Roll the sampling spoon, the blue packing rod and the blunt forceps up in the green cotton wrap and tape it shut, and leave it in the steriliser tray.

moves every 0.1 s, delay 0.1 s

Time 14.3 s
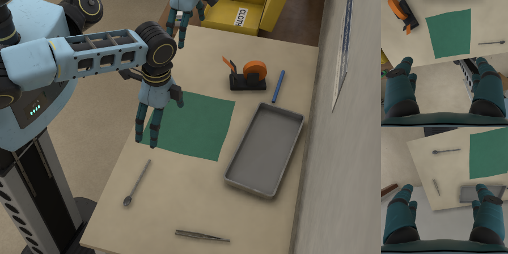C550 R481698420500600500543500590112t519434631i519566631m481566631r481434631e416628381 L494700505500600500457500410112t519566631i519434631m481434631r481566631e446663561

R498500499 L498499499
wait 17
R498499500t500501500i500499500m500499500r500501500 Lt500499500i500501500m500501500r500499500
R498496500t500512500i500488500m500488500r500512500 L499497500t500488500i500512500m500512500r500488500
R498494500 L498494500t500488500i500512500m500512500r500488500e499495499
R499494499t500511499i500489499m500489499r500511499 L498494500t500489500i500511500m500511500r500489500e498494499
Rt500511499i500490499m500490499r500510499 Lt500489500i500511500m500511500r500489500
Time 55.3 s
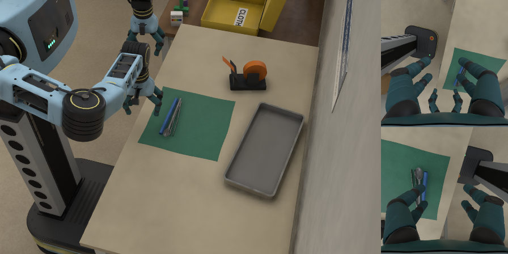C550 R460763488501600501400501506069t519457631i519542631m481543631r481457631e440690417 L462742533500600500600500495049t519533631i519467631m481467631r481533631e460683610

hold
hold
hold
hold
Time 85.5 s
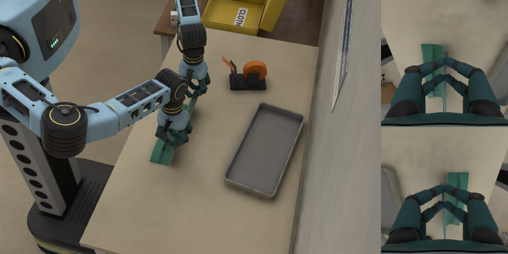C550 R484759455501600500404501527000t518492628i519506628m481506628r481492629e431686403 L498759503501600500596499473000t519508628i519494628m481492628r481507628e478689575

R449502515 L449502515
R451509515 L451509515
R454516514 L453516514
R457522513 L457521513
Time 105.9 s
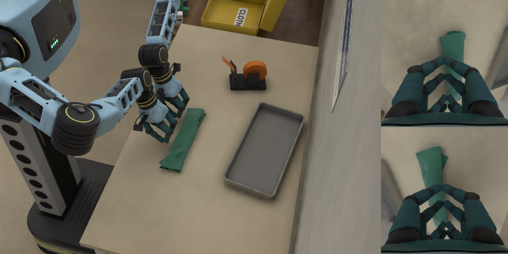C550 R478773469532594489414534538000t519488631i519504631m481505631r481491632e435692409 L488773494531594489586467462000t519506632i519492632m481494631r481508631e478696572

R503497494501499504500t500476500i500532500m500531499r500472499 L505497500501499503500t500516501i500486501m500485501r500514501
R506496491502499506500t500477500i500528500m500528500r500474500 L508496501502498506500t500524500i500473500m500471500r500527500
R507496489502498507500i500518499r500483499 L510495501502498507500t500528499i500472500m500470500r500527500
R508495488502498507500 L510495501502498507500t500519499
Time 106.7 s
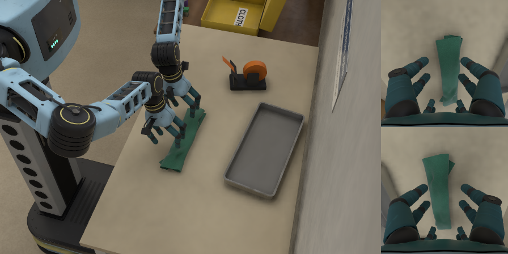C550 R481771464522597493410523536060t519462631i519538631m481538631r481462631e433691406 L492771494521598493591478464058t519537631i519463631m481462631r481537631e478694571

R507495489502498508500 L510495500503498507500
R507495488502498508500 L511495501503498507500
R507495488502498507500 L511496501502498507500
R507495488502498507500 L511495501502498507500
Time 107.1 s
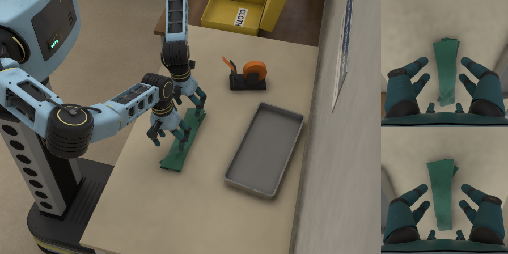C550 R484770460512599496407513535060t519462631i519538631m481538631r481462631e433690405 L496770494512599497593487465059t519538631i519462631m481462631r481538631e479694569

R507495489502498507500 L510495501502498507500
R507495489502498507500 L510495501502498507500
R507495489503498507500 L510496501502498507500
R505496491502499506500 L508496501502499506500
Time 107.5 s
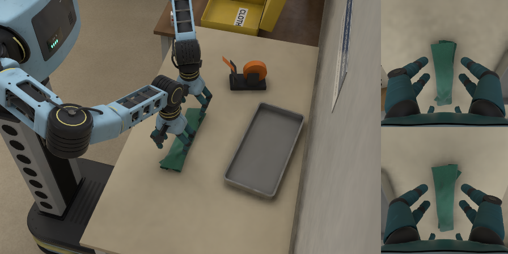C550 R486768457505600498406505533060t519462631i519538631m481538631r481462631e433690405 L499768495505600499594495467059t519538631i519462631m481462631r481538631e479694568

R503498495
hold
L499499500500500500500
hold
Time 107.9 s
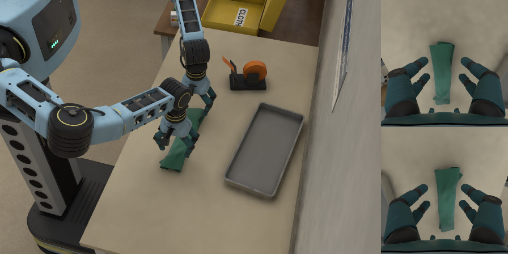C550 R488768454500600500405500532060t519462631i519538631m481538631r481462631e433690406 L501768495500600500595500468059t519538631i519462631m481462631r481538631e479694566

hold
R499505505t500498500i500502500m500502500r500498500 L496505496t500503500i500497500m500497500r500503500
R500510509 L494511491
R500515513 L492516487m500498500r500502500
R501517514 L491518485
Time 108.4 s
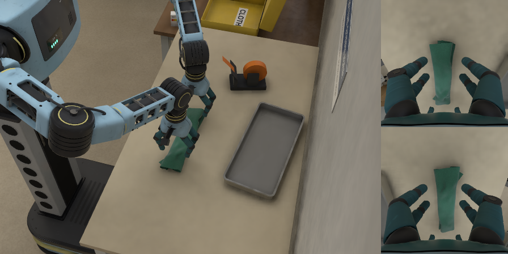C550 R488770456500600500405500532063t519460631i519539631m481539631r481461631e434691407 L501769493500600500595500468064t519540631i519460631m481460631r481540631e479695564

R501518514 L490518485
R501518514 L490518486
R500519511 L492519489
R500520508 L494521493
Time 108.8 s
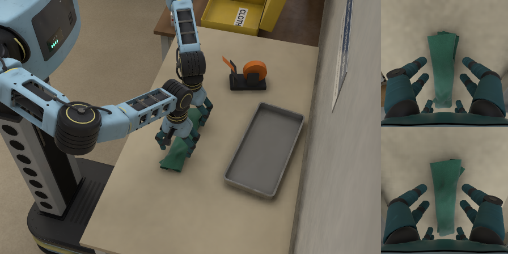C550 R488775460499600500405500532064t519460631i519540631m481540631r481460631e436694411 L498775488500600500595500468065t519540631i519460631m481460631r481540631e478699559

R499520505 L497521496
R499518502 L498518499
R499512501 L499512500
hold
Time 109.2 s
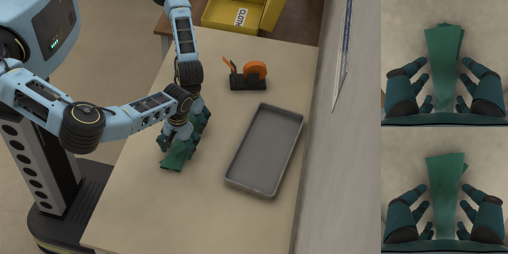C550 R489781462499600500405500532064t519460631i519540631m481540631r481460631e437697413 L497781487500600500595500468065t519540631i519460631m481460631r481540631e477701557

R499502500
hold
hold
hold
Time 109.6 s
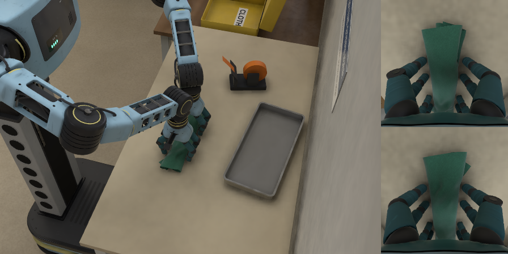C550 R489783462500600500405500532064t519460631i519540631m481540631r481460631e437698413 L497783487500600500595500468065t519540631i519460631m481460631r481540631e477702556

Rt500505500i500495500m500496500r500505500 Lt500496500i500505500m500505500r500495500
hold
Rt500505500i500495500m500495500r500505500 Lt500496500i500505500m500505500r500495500
Rt500505500i500495500m500495500r500505500 Lt500495500i500505500m500505500r500495500
Rt500505500i500495500m500495500r500505500 Lt500495500i500505500m500505500r500495500
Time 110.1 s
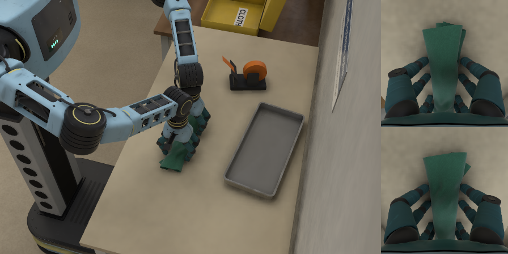C550 R489783462500600500405500532055t519465631i519536631m481536631r481464631e437698413 L497783487500600500595500468057t519537631i519464631m481464631r481536631e477702556

Rt500505500i500495500m500495500r500505500 Lt500495500i500505500m500505500r500495500
Rt500505500i500495500m500495500r500505500 Lt500495500i500505500m500505500r500495500
Rt500505500i500495500m500494500r500505500 Lt500495500i500505500m500505500r500495500
Rt500505500i500495500m500494500r500505500 Lt500494500i500505500m500505500r500495500
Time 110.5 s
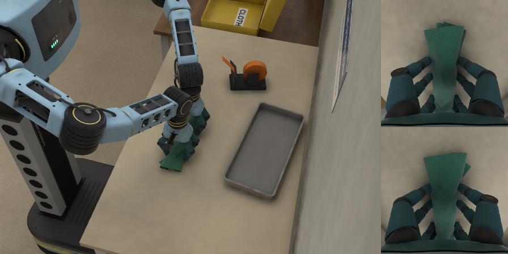C550 R489783462500600500405500532043t519471631i519530631m481530632r481470631e437698413 L497783487500600500595500468044t519530631i519470631m481470631r481530631e477702556

Rt500506500i500495500m500494500r500505500 Lt500494500i500506500m500505500r500494500
Rt500506500i500495500m500494500r500505500 Lt500494500i500506500m500505500r500494500
Rt500506500i500495500m500494500r500505500 Lt500494500i500506500m500505500r500494500
Rt500506500i500495500m500493500r500505500 Lt500494500i500506500m500505500r500494500
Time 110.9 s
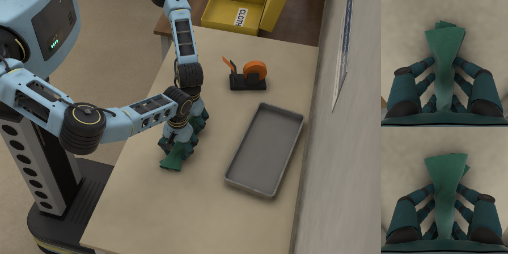C550 R489783462500600500405500532032t519477632i519525631m481526632r481475631e437698413 L497783487500600500595500468032t519523632i519475631m481475631r481524632e477702556

Rt500507499i500494500m500493499r500506500 Lt500493500i500506500m500506500r500494500
Rt500507499m500492499r500506500 Lt500493499i500507499r500493499
Rt500507500i500493500m500492499r500506500 Lt500493499i500507499m500506499r500493499
Rt500505500i500494500m500493500r500506500 Lt500493499i500506499m500506499r500494499
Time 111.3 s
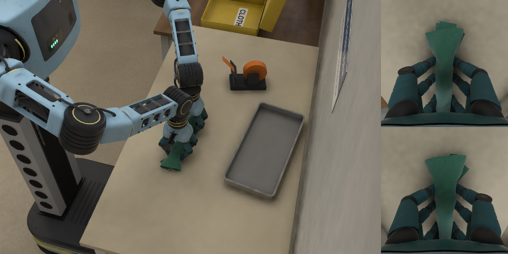C550 R489783462500600500405500532023t519483631i519522632m481521632r481480631e437698413 L497783487500600500595500468021t519517632i519480632m481479631r481520632e477702556

Rt500506499i500493499m500493499r500506499 Li500506500m500506500r500494500
Rt500507499i500493499m500493499r500506499 Lt500500499i500506500r500495500
Ri500493499m500493499r500506499 L499500500t500501500i500506500m500505500r500495500
Rt500506500i500494500r500506500 Li500507499m500506499r500494499
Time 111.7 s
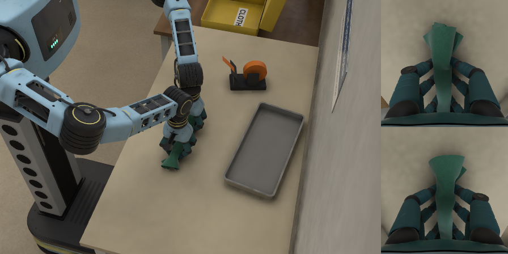C550 R489783462500600500405500532012t519488631i519516632m481517632r481485631e437698413 L497783487500600500595500468012t519513631i519485632m481484632r481515632e477702556

Rt500502500i500493500m500498499 Li500507499m500507499r500496499
Rt500501499i500495499r500506499 Li500507499m500507499r500498499
Ri500497499r500508499 Li500506499m500507499
Rt500505498i500492497m500494498r500506498 Li500507499m500507499
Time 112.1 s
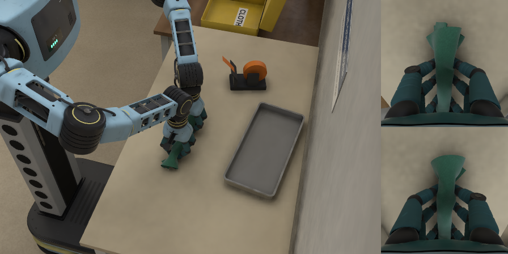C550 R488782462500600500405500532010t519490632i519515633m481517632r481487632e437698413 L497783487500600500595500468009t519514631i519489632m481486632r481514632e477702556

Rt500508497i500487495m500489496r500511495 Li500507499m500507499
Rt500509497i500485494m500486495r500513494 Li500507499m500508499r500498499
Li500508499
Li500507499m500508499
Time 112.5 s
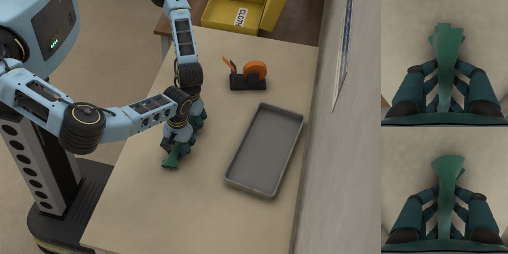C550 R489783462500600500405500532006t519492631i519515632m481516632r481488632e437698413 L497782487500600500595500468006t519515632i519493632m481489632r481515632e477702556

Lt500496499i500506497m500507497r500494498
Lt500492497i500509495m500511495r500488496
Lt500491497i500511494m500513494r500486495
hold
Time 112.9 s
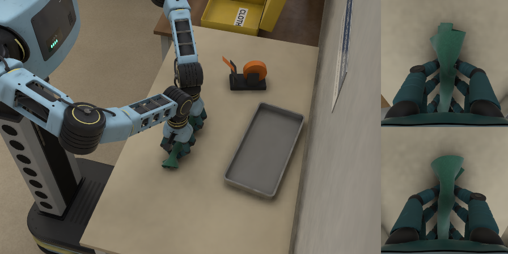C550 R489783462500600500405500532002t519494630i519512631m481516632r481488632e437698413 L497783487500600500595500468001t519513631i519496631m481492632r481514631e477702556

hold
Rr500512495
L499500501
hold
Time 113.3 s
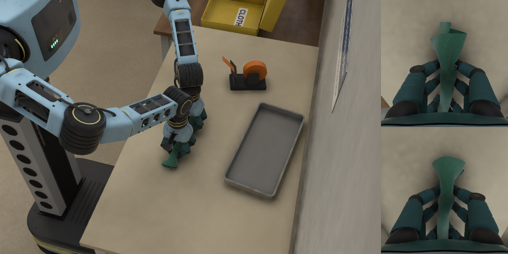C550 R489783462500600500405500532001t519494630i519511631m481515632r481488632e437698413 L497783487500600500595500468001t519513631i519496631m481494631r481512631e477702556

hold
hold
hold
hold
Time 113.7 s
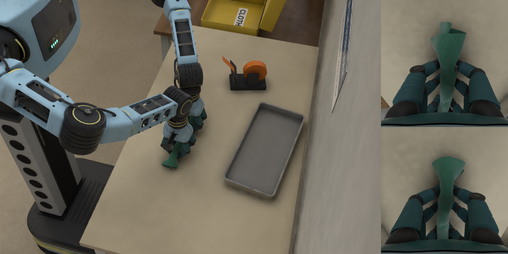C550 R489783462500600500405500532001t519494631i519511631m481515631r481488631e437698413 L497783487500600500595500468001t519513631i519497631m481494631r481512631e477702556

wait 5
R499496500 L500496501
R499491500 L500492500
R500486500 L501486500
R501482500 L502482500
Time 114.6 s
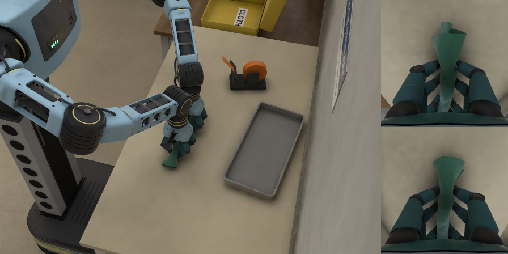C550 R489781462500600500405500532001t519494631i519511631m481515631r481488631e437697413 L497781487500600500595500468001t519513631i519497631m481494631r481512631e477701557

R502480500 L502480500
R503480499 L503480500
R504479499e501489499 L503479499
R504478499e502486499 L504478499
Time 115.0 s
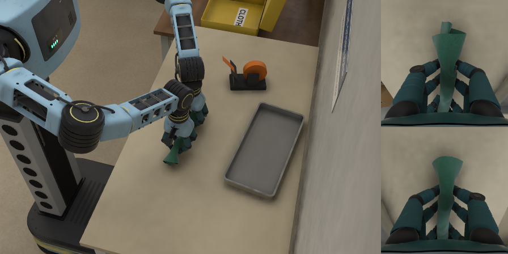C550 R490776461500600500405500532001t519494631i519511631m481515631r481488631e437695412 L498776487500600500595500468001t519513631i519497631m481494631r481512631e478699557

R504477499e502487499 L505477499e502488500
R504478499 L504478499
R502484499 L503483499
R501491499 L501490500
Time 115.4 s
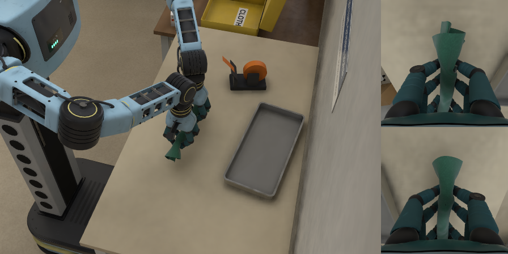C550 R491769461500600500405500532001t519494631i519511631m481515631r481488631e437691412 L500769486500600500595500468001t519513631i519497631m481494631r481512631e479696558

hold
hold
hold
hold
hold
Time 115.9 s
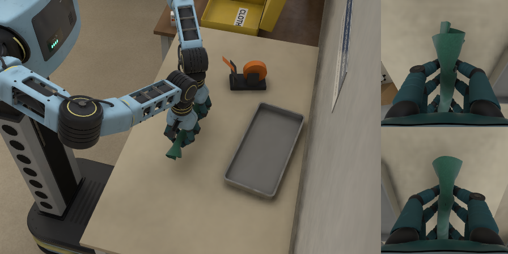C550 R492767461500600500405500532001t519494631i519511631m481515631r481488631e437690412 L500768486500600500595500468001t519513631i519497631m481494631r481512631e479694558

hold
hold
hold
hold
hold
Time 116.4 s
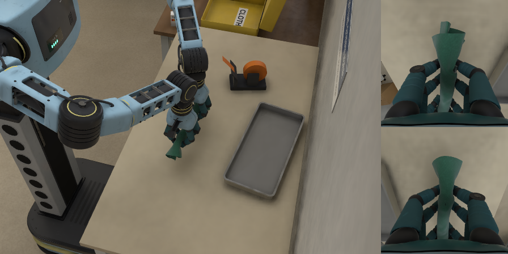C550 R492768461500600500405500532001t519494631i519511631m481515631r481488631e437690412 L500768486500600500595500468001t519513631i519497631m481494631r481512631e479694558

hold
hold
hold
hold
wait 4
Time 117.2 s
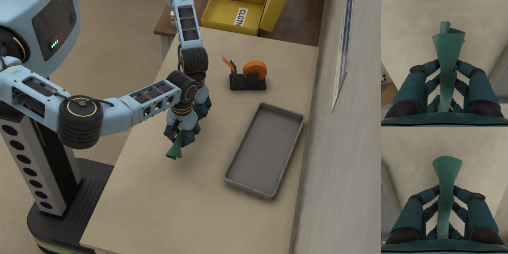C550 R492768461500600500405500532001t519494631i519511631m481515631r481488631e437690412 L500768486500600500595500468001t519513631i519497631m481494631r481512631e479694558

hold
hold
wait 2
Rt500504498i500490496m500489496r500511496 Lt500490496i500514492m500514493r500486494
Rt500500499i500495498m500492497r500506497 Lt500487494i500519489m500519489r500482491
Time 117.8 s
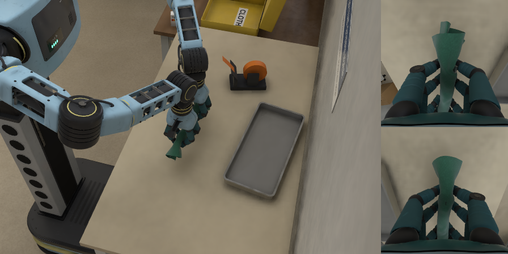C550 R492768461500600500405500532001t519494631i519511631m481515631r481488631e437690412 L500768486500600500595500468000t519513631i519497631m481494631r481512631e479694558

Rt500494500i500500499m500497499r500500499 Lr500481491
Rt500493501i500503500m500499500r500498500
Rt500493501
Rt500497501
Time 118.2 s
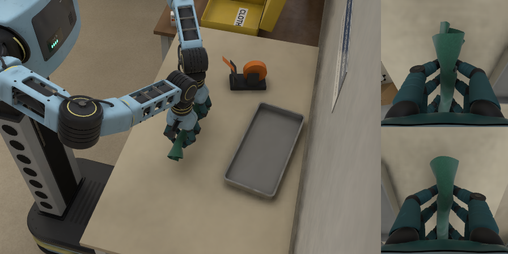C550 R492768461500600500405500532010t519487631i519513631m481515631r481486632e437690412 L500768486500600500595500468000t519513631i519497631m481494631r481512631e479694558

Rt500493500i500507500m500506500r500493499
R499500501m500507499r500492499
R499501501t500491499i500509500m500509499r500490499
R499502501t500493500i500508500m500507500
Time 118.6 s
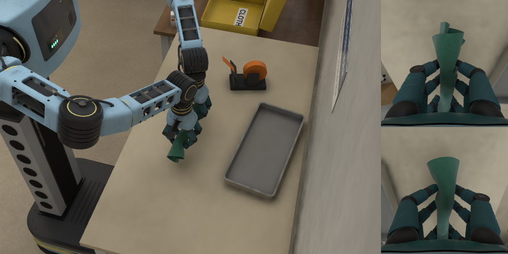C550 R492768461500600500405500532024t519480631i519520631m481521631r481478631e437690412 L500768486500600500595500468000t519513631i519497631m481495631r481512631e479694558

R499502500r500496500
Ri500503500r500499500
hold
hold
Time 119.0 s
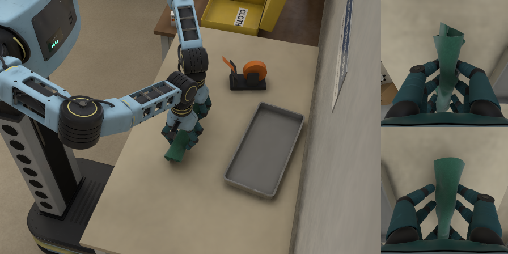C550 R492768461500600500405500532034t519475631i519525631m481525631r481475631e437690412 L500768486500600500595500468000t519513631i519497631m481495631r481512631e479694558

hold
hold
hold
hold
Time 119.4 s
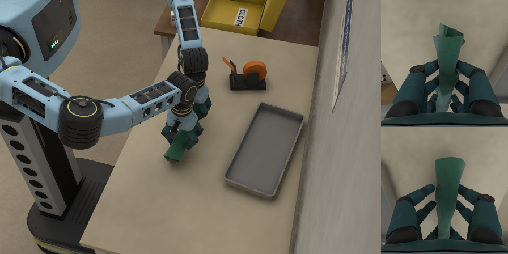C550 R492768461500600500405500532034t519475631i519525631m481525631r481475631e437690412 L500768486500600500595500468000t519513631i519497631m481495631r481512631e479694558

Lm500518490
hold
hold
hold
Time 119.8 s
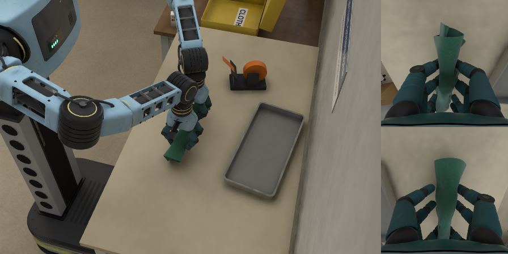C550 R492768461500600500405500532034t519475631i519525631m481525631r481475631e437690412 L500768486500600500595500468000t519513631i519497631m481495631r481512631e479694558

hold
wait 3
R498499501t500496500i500503500m500504500r500496500 L499498500497500501500
R498497501t500494500i500506500m500506500r500494500 L499497501494500502500
R498496501 L499496501492500503500
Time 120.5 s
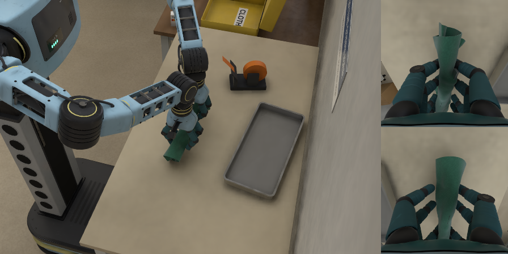C550 R492768461500600500405500532036t519474631i519526631m481526631r481474631e437690412 L500768486500600500595500468000t519513631i519497631m481495631r481512631e479694558

R498495501 L500496502491500503500
R498496501 L499496502491500503500
R498496500 L500497502490500503500
R498496500 L499497501490500503500
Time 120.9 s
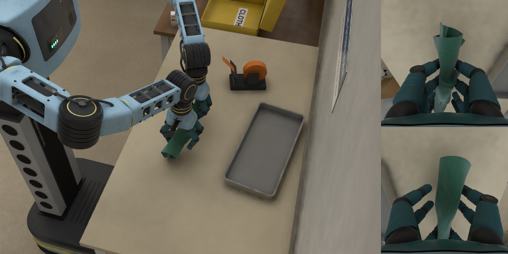C550 R491767461500600500405500532046t519469631i519531631m481531631r481469631e437690411 L500767486497599490595500468000t519513631i519497631m481495631r481512631e479695564

R498495500 L499496501490500503500
R498495501 L499496502491500503500
R498495501 L499496502491500503500
hold
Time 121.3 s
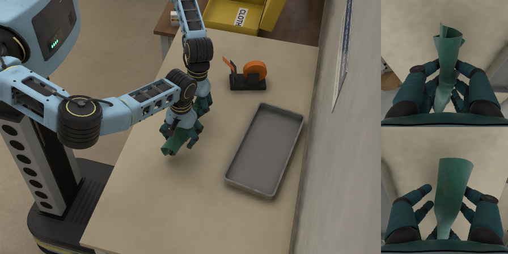C550 R491766461500600500405500532046t519469631i519531631m481531631r481469631e437689411 L500766486494598481595500468000t519513631i519497631m481495631r481512631e478696568

L499498501
hold
hold
hold
